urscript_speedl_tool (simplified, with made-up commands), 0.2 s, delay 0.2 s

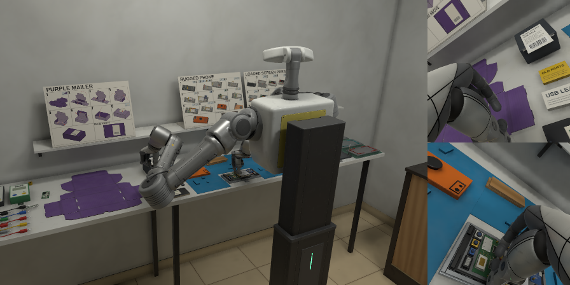R 140 858 1808, 0 100 0, -34 0 94, 0, tips 18 39 122, 19 61 124, 7 48 70, -11 46 61. L -281 743 1586, 0 100 0, 66 0 -75, 5, tips 17 -35 122, 19 -66 124, 6 -47 80, -11 -44 72. Base. Camera 896, 1 35 93, 100 -2 0

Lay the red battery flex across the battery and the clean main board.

right: speedl(in_tool([-0.001, 0.000, 0.019, 0.00, 0.00, 0.00]), a=5)
right: rq_move(255)
right: set_thumb([0.000, 0.000, 0.000])
right: set_index([0.000, 0.000, 0.000])
right: set_middle([0.000, 0.000, 0.000])
right: set_ring([0.000, 0.000, 0.000])
left: speedl(in_tool([0.000, 0.000, 0.000, 0.00, 0.00, 0.00]), a=5)
left: rq_move(243)
left: set_thumb([0.000, 0.000, 0.000])
left: set_index([0.000, 0.000, 0.000])
left: set_middle([0.000, 0.000, 0.000])
left: set_ring([0.000, 0.000, 0.000])
set_base([0.000, 0.000, 0.00])
